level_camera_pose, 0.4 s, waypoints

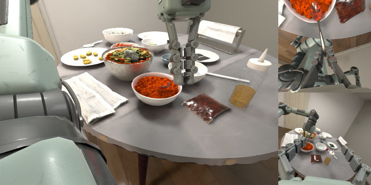R 246 -30 118, -26 7 96, 95 -15 27, 116. L 89 136 248, 8 91 -41, 98 0 19, 9. Camera 303, 0 58 81, 100 0 0
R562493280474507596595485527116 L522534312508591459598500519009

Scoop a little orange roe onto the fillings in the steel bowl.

L522537317508589454598501520000
